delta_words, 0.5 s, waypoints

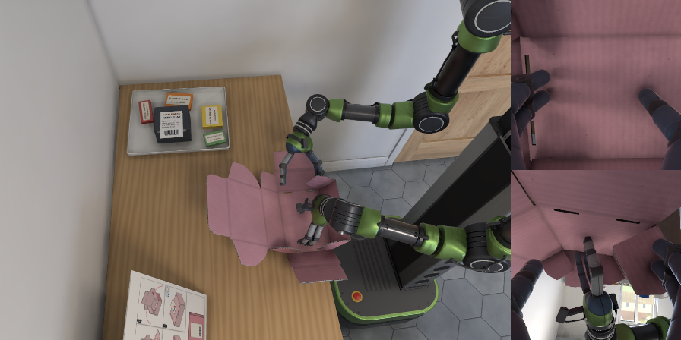R 194 1059 626, 10 62 -78, 95 18 27, 113, tips 0 -65 146, 12 64 147, -12 66 146. L 196 1102 480, -34 94 -3, 0 3 100, 91, tips 0 54 146, 12 -54 147, -12 -55 146. Base. Camera 1123, 4 85 53, 100 -4 0

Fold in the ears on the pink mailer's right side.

R left 22 down 1 away 28 tipaway 2 ccw 2 tipright 4 close 2t500500500i500500500m500496501 L right 1 down 14 near 2 tipright 1 open 3t500505500i500500500m500503502 B500500500
